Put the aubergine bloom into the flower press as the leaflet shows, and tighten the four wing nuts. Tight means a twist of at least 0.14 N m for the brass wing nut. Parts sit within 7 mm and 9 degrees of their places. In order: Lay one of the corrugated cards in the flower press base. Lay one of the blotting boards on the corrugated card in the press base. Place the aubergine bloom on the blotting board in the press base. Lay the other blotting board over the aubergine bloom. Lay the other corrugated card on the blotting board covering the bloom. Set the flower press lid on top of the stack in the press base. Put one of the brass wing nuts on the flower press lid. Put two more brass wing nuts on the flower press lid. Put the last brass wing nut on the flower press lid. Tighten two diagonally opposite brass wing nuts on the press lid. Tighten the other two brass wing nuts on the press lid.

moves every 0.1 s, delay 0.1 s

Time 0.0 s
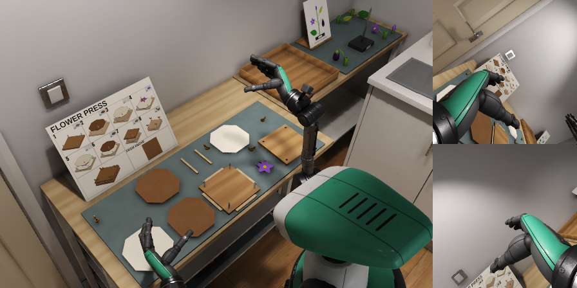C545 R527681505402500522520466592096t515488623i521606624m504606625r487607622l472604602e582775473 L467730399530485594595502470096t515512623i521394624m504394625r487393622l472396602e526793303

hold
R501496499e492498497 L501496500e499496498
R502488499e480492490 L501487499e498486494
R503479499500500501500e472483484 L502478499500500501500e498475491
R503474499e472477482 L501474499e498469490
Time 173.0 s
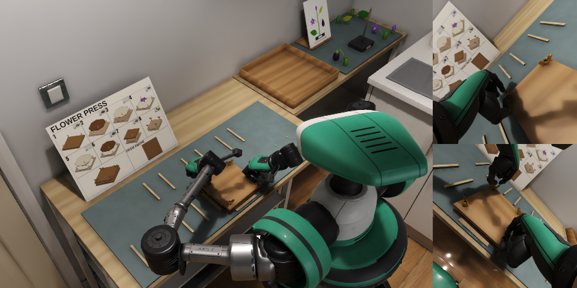C545 R536780478500600499432500573006t519532606i518563608m506543574r490540566l479539560e619737512 L487775479501600500567499426006t518469606i518437608m506457574r490460566l478461560e469724385

R501500500500535499500e461511492 L501508500499464501500e511507532
R502500500501518499500i500498500 L501506499499481501500
hold
R502500499500501500500
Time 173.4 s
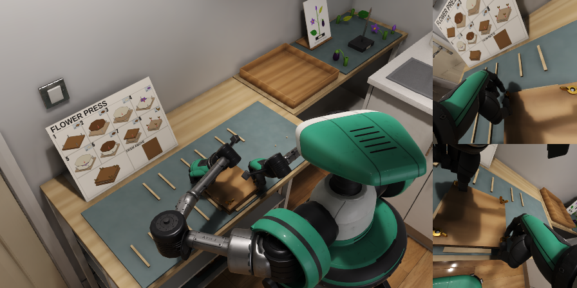C545 R536780478500600500468500595006t518532606i518562607m506543574r490540566l479539560e609740509 L487778479501600500592500460006t518469606i518437608m506457574r490460566l478461560e471726393

R501500499
Ri500500499 L501500500499500500500
hold
R501500499500498500500t499498500i499501500 L500500500500501500500
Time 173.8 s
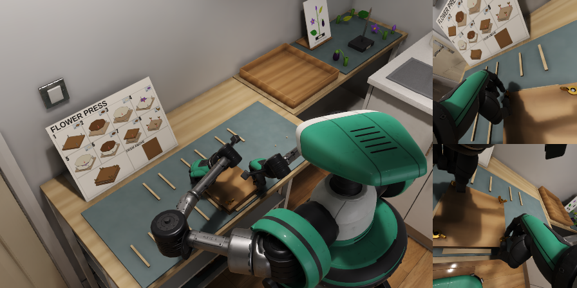C545 R536780478500600500468500595006t518532606i518562607m506543574r490540566l479539560e609741509 L488778479500600500592499461006t518469606i518437608m506457574r490460566l478461560e471726393

R501498500500488500500t499497500i499503500 L500501500500511500500
R500497500500475499500i499504500 L501503499500524500500
R500494500500459500500e540476512 L501503499500541500500
R499491500500446500500t500499500i500501500e554470511 L500502500500554499500
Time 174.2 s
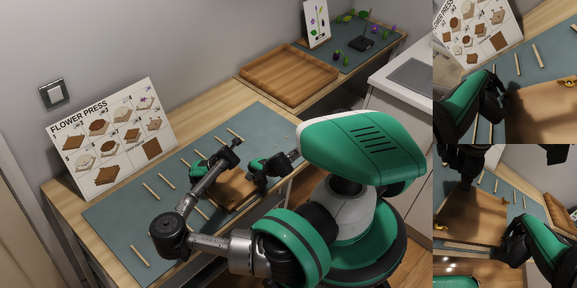C545 R536779478501600500447501585010t517529606i517566607m506543574r490540566l479539560e617736512 L488779479500600499581499442006t518469606i518437608m506457574r490460566l478461560e469725386

R500491500500442501500e558471505 L499500500500557499500
R499493500500445501500e548476500 L499500500501554499500e494486472
R499496500500449501500e534478499 L499500500501551499500
R499498501500452501500e521481499 L499500501501548498500i500501499
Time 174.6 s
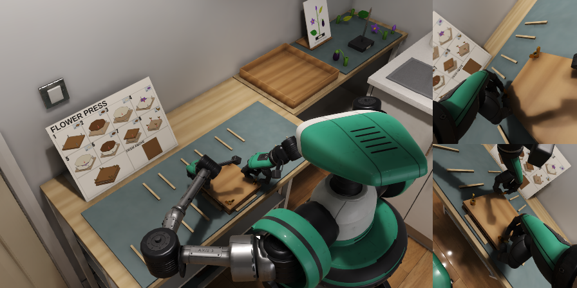C545 R536777478501600500403501525011t517528606i518566607m506543574r490540566l479539560e635725513 L488779479499600499518499402007t518469606i518437608m506457574r490460566l478461560e466720375

R499498501499454501500 L499500501500546498500t499500500
R499499501499454500500t500501500 L499499501500546499500
R498499500499453500500t501505499i501496499m500500499r500500499l500500499 L499499501501547499500t498500501
R498500500499451500500t500502500i500498500m500501500r500500501l501500500 L500499502501549498500i500501500
